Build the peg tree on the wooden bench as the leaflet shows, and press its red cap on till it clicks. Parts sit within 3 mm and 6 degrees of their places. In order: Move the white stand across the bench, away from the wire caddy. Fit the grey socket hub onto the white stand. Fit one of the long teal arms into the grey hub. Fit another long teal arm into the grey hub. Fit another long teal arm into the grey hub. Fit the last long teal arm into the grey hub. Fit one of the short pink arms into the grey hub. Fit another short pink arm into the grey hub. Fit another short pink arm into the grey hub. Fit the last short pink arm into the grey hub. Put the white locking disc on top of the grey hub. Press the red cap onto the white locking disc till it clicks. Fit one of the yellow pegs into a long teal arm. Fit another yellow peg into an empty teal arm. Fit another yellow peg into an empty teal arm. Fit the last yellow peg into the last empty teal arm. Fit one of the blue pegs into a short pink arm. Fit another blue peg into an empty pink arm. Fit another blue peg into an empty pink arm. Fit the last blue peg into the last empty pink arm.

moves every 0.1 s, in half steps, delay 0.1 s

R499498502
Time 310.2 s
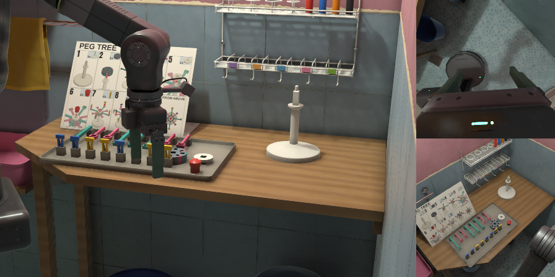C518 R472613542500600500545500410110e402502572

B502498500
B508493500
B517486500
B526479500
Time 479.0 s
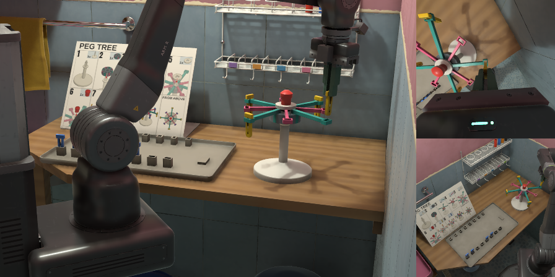C518 R576593615498600503566504425007e493508585

R498504499
hold
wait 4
R496498500
hold
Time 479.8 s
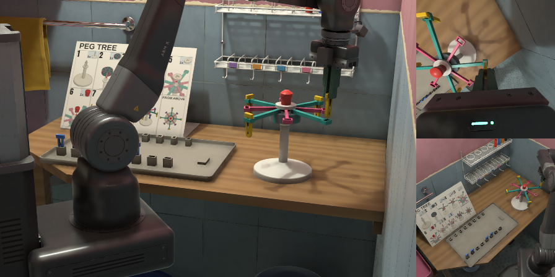C518 R576594615498600503566504425007e493508585

hold
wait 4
R498500499
R497504498
R497508498
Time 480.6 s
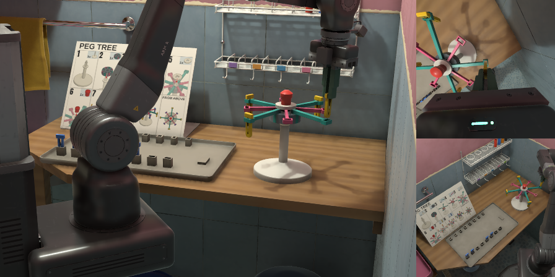C518 R575594615498600503566504425007e493508585

R498510499
R498510499
R498510499
R498510499
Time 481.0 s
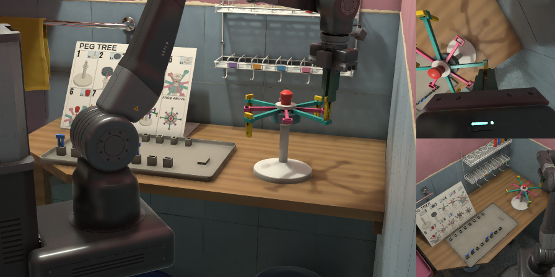C518 R575597615498600503566504425007e493509585

R497510501
R497510501
R498510499
R498510499
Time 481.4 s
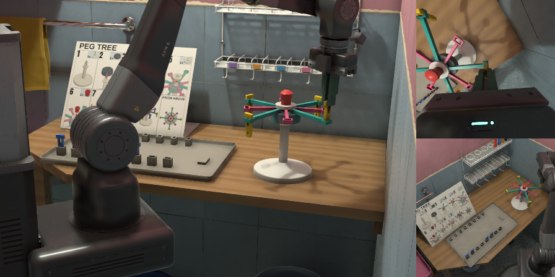C518 R575599615498600503566504425007e494509586

R498508499
R498508499
R498510499
R498510499
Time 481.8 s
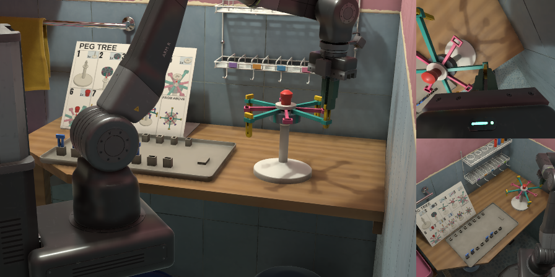C518 R575601615498600503566504425007e494509586

R497510501
R497510501
R498510499
R498510499
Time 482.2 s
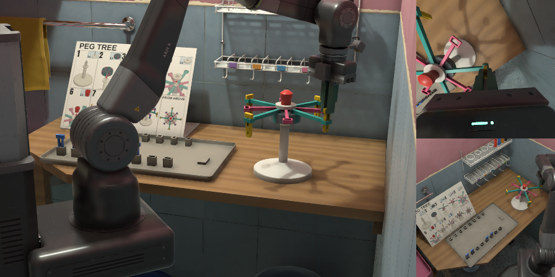C518 R575604615498600503566504425007e495510586

R498510499
R498510499
R498510499
R498510499
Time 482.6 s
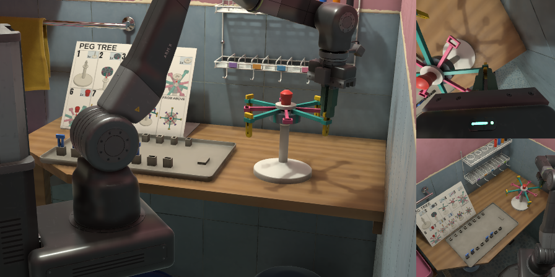C518 R575607615498600503566504425007e496510587

R497506501
hold
hold
hold
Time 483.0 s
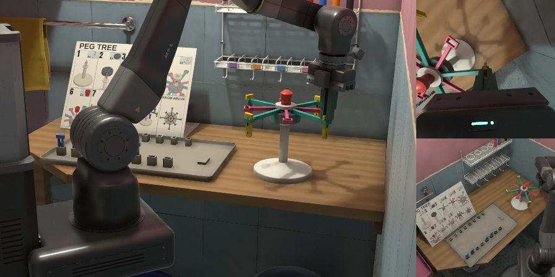C518 R575608615498600503566504425007e496511587

R498498499500500500517
hold
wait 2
R498494499
R499482497
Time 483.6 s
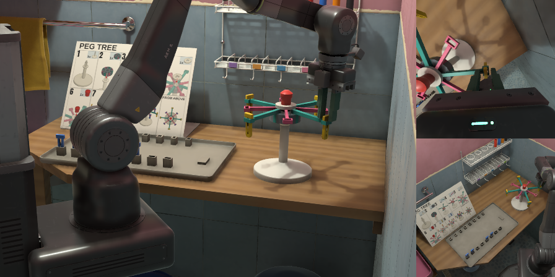C518 R575608615497600503566504425024e496511587

R491464499
R473448507501504498500
R444442516500510500500
R412452527500516500500
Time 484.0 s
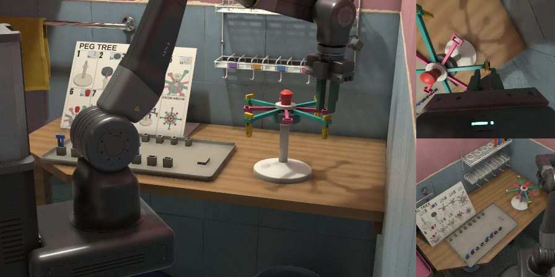C518 R571600616498600503564504423024e489506585

R391470535500520500500
R380486538500522500500
R378498537500524500500
R378506537499528502500
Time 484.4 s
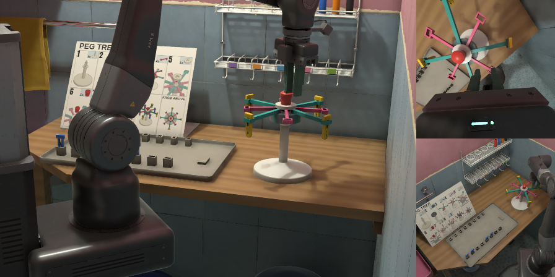C518 R551594623499600503554503416024e475501581

R380510538499530502500
R380516538500530500500
R381520536500530500500
R381524536499532502500
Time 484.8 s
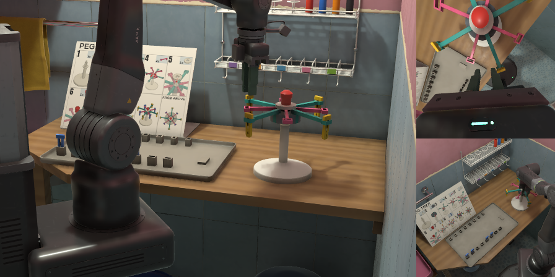C518 R522597632500600502532502405024e458497575

R383528537499532502500
R384532538500532500500
R385536537502532501500
R385538537501530503500
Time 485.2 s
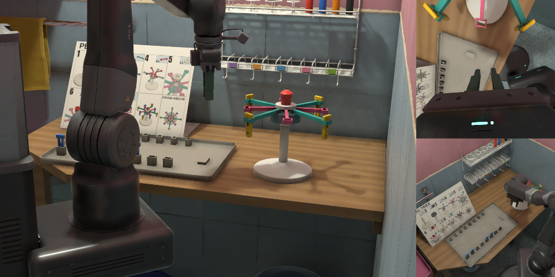C518 R496604640501600501508501400024e452496573

R388544536499530502500
R388550536499528502500
R392558533501524503500
R399566533501522503500
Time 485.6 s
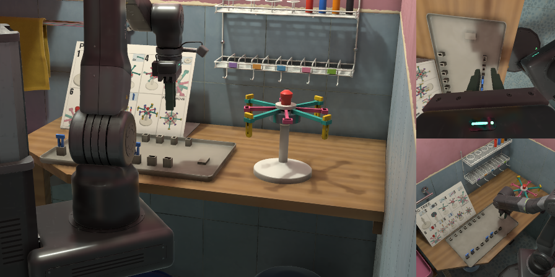C518 R472614647501600500486500401024e449497580

R413570530501518503500
R434570521501512503500
R458564512502508501500
R480550507
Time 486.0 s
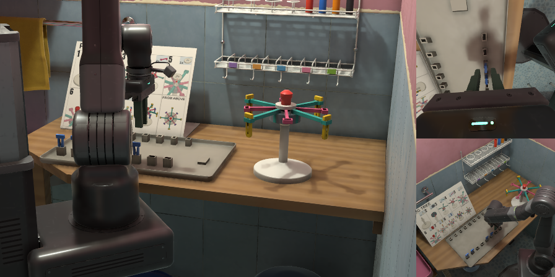C518 R455628653501600500475500403024e444501594

R493530503
R498514499
hold
hold
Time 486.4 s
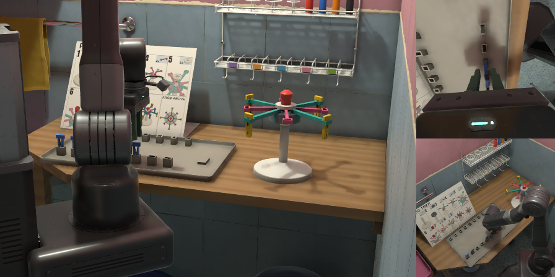C518 R453634653501600500474500403024e443502598

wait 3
R503498499
hold
R504500498
hold
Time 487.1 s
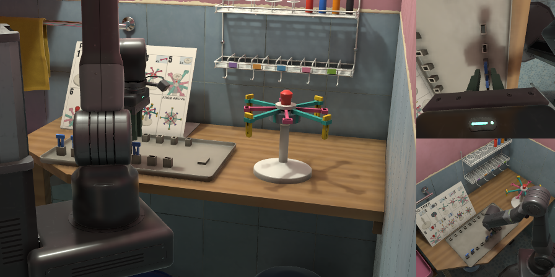C518 R453634654500600501474501403024e443502598

R501500498
hold
R501508498
R501520498499500502500
R501526498
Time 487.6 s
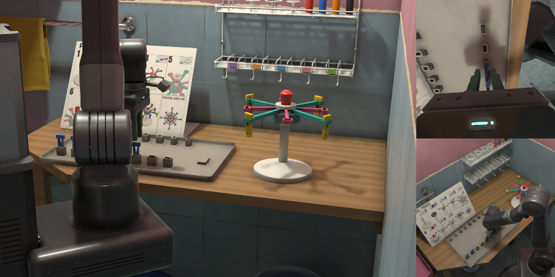C518 R453636654500600501474501403024e443503600

R501522498500500500476
R502512497
hold
R501500498
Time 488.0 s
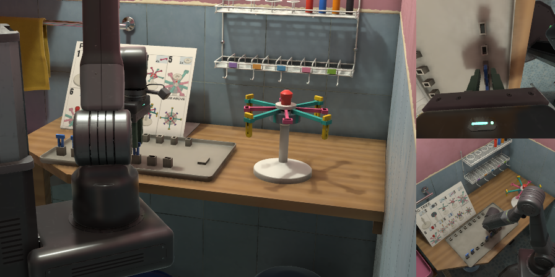C518 R454640653500600500474500403011e443504603

hold
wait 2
R501498498
R500494500
R501472498
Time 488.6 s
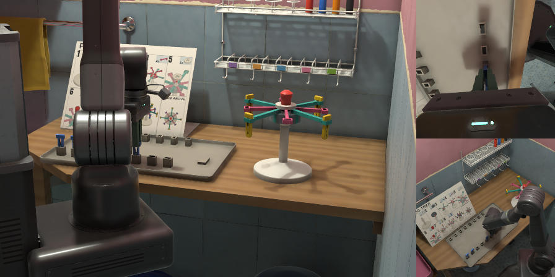C518 R454640653500600500474500403007e443504603

R501446498
R510424494
R522414490
R544410480500498500500
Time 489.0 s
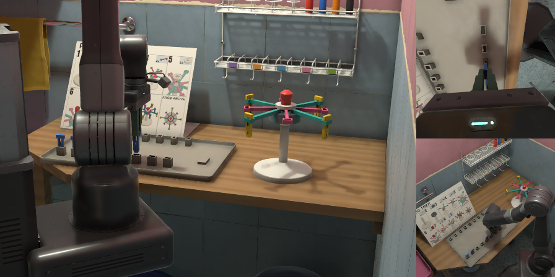C518 R455627653500600500474500403007e445499589

R568412471500494500500
R586420465500494500500
R597430462498494499500
R602440458498494499500
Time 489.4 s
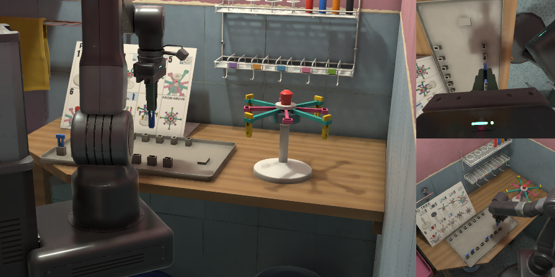C518 R470609647499600501477501403007e449496573

R606446458499492497500
R609452458499492497500
R610458456499492497500
R611462454501492498500
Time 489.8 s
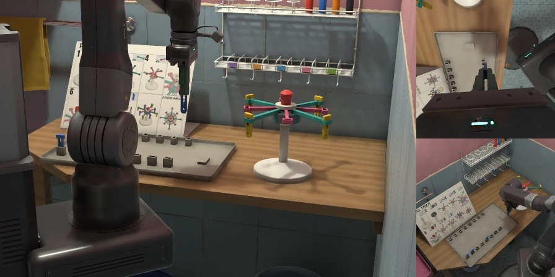C518 R490598639499600501482501402007e450495568

R614466454501492498500
R615470455499494497500
R615476455498494499500
R616480453498494499500
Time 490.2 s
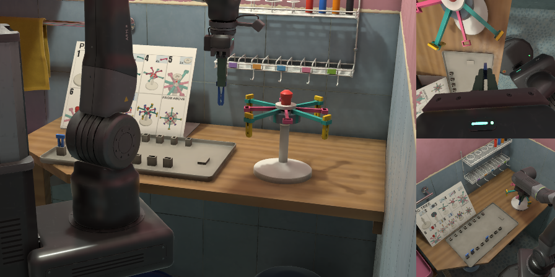C518 R517590628500600502488502401007e456496570

R616484453499494497500
R610492456499494497500
R603502459
R582514467
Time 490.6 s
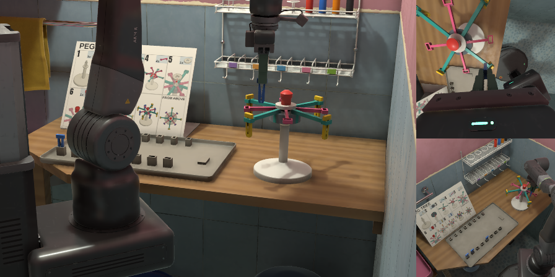C518 R541587619500600502492502400007e467498575

R555524477
R528526489
R508522495
R498516499
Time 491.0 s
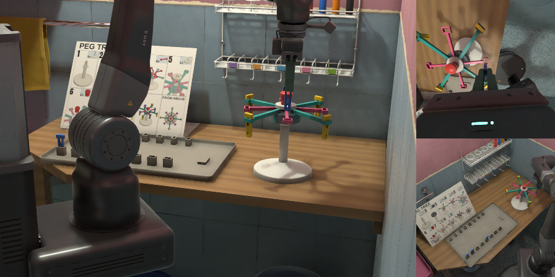C518 R552592615500600502492502400007e473500578

R497510501
hold
R498502499
hold
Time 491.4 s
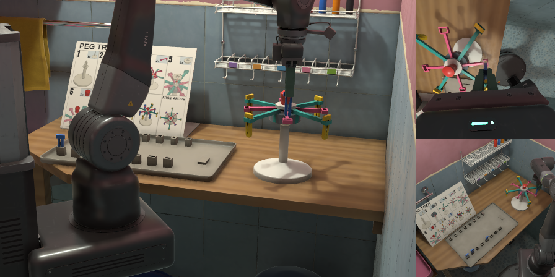C518 R551594615500600502492502400007e473500578

hold
hold
hold
R498498499
R497498498
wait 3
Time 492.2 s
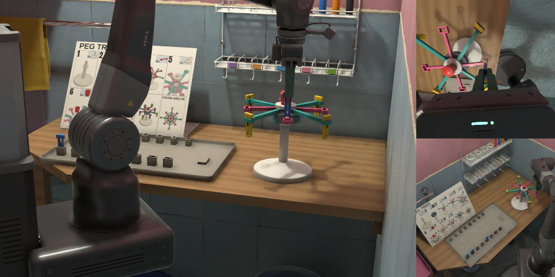C518 R551594615500600502492502400007e473500578

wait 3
R500500500502498501500
R501504498
R502508497
R499510497
R498512499
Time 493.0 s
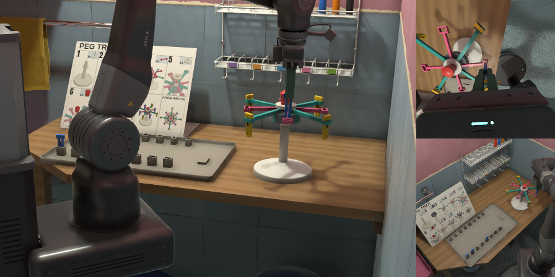C518 R552595615500600503493503400007e474500578

R498512499
R498510499
R498510499
R500510500
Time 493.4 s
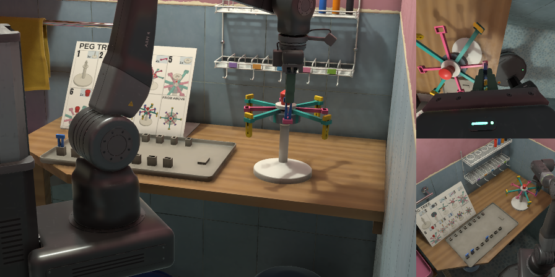C518 R552598615500600502493502400007e475500579

R500510500
R498510499
R498510499
R498510499
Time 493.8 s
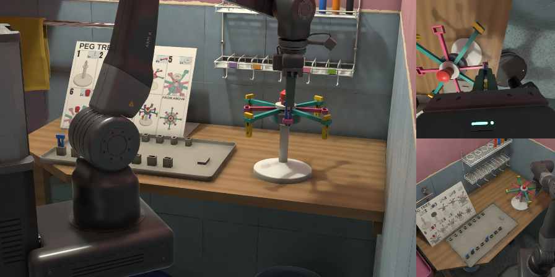C518 R552600615500600502493502400007e476501580

R498510499
R497510501
R497510501
R498510499
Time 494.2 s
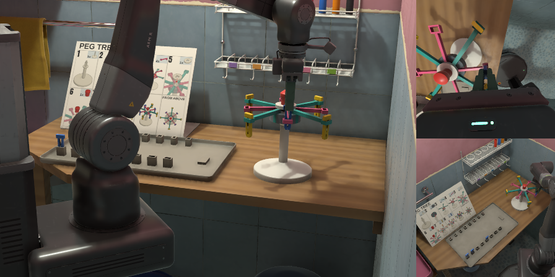C518 R552603615500600502493502400007e477501580

R498510499
R498510499
R498510499
R498510499
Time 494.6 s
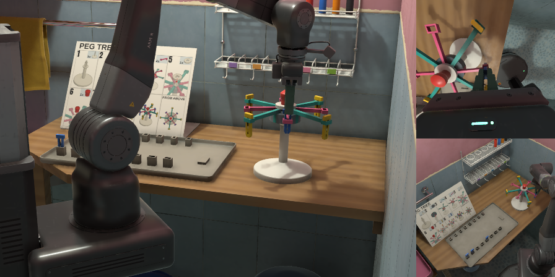C518 R552605615500600503493502400007e478502581

R498510499
R498510499
R498506499
hold
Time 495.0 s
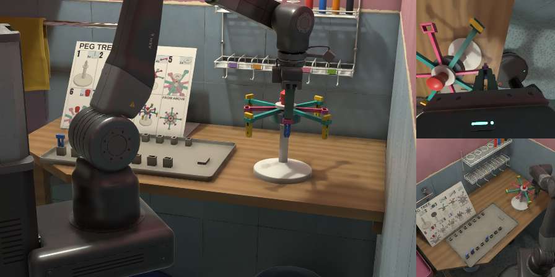C518 R552608615500600502493502400007e478502582

hold
R498498499500500500517
hold
hold
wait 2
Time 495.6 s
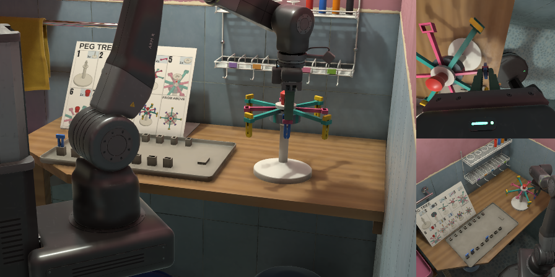C518 R552608615500600502493502400024e478502582

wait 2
R500488500
R498474499
R481464505
R457464514
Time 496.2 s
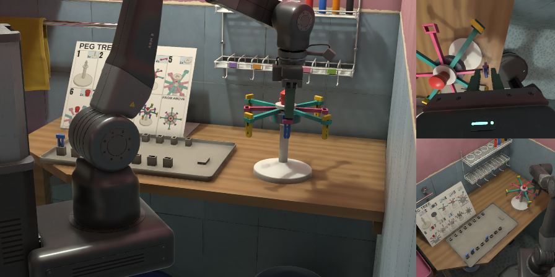C518 R552605615500600502493502400024e478501581

R425472528500502500500
R399482538500504500500
R384492543500506500500
R381500543500506500500
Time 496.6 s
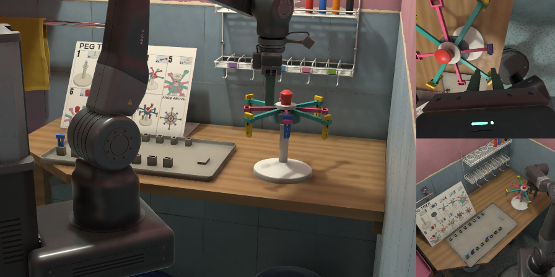C518 R534599622500600502491502400024e463497575

R381508543499506502500
R381514543499506502500
R380518545499508502500
R380520545499508502500
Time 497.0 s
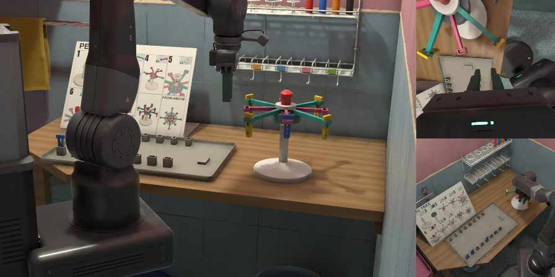C518 R508601631501600501487501401024e454496571

R383524544501508503500
R384526543502508501500
R384530543501506503500
R386536544501506503500
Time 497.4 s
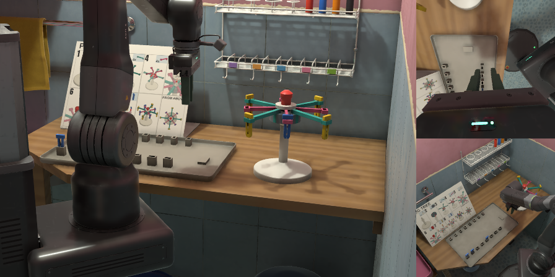C518 R486606640501600500481501402024e451496571

R387542545499506502500
R388548543499506502500
R395556540501506503500
R401564537501506503500
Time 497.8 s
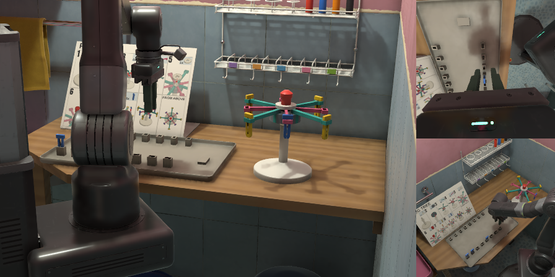C518 R461614649501600499477500403024e447497579

R420568529
R443568522502502501500
R470556512
R487540506
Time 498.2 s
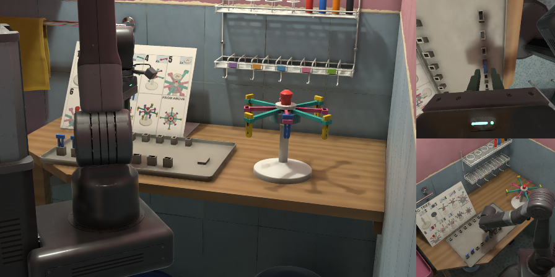C518 R443630656501600499474500403024e439502597

R497522501
hold
hold
hold
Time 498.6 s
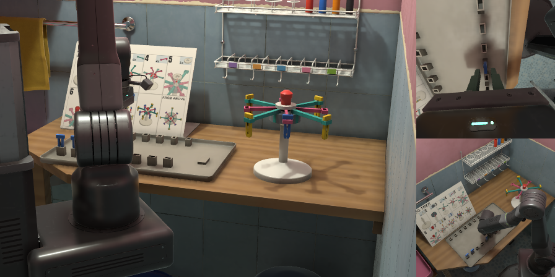C518 R442634656500600500474500403024e439503599

hold
hold
R503500499
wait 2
R501510498
R503522499
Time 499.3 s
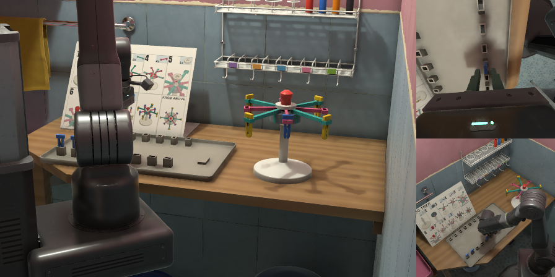C518 R442635657500600500474500403024e438503600

R503526499
R501522498500502500476
hold
R501502498
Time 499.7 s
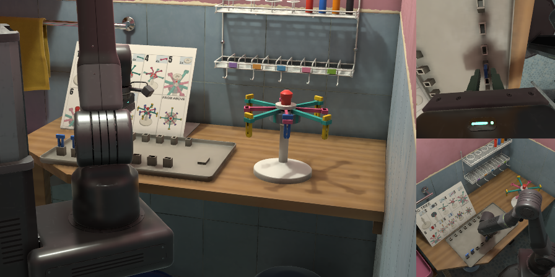C518 R442639657500600500474500404024e438505604

hold
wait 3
R501498498
R501490498
R501466498
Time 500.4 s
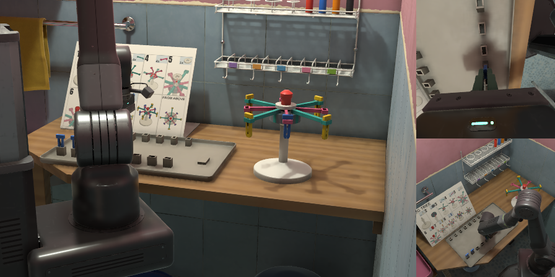C518 R442639656500600500473500404007e438505603

R503442499
R511424497500506500500
R525416494500516500500
R547412491500528500500
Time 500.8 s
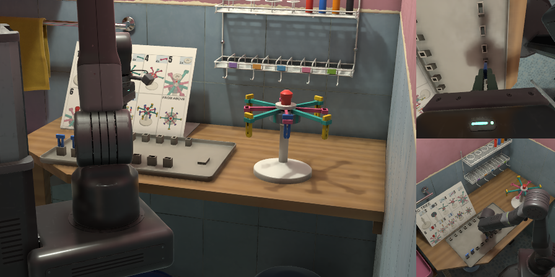C518 R444626656500600500470500405007e442500590

R571414486500540500500
R588420485501548498500
R596430483501552498500
R602440481501556498500
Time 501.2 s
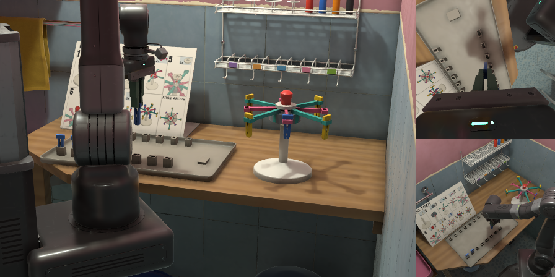C518 R460608654500600501442501418007e447497577

R605446481499558497500
R609452481499560497500
R612458480500560496500
R614462480500558496500
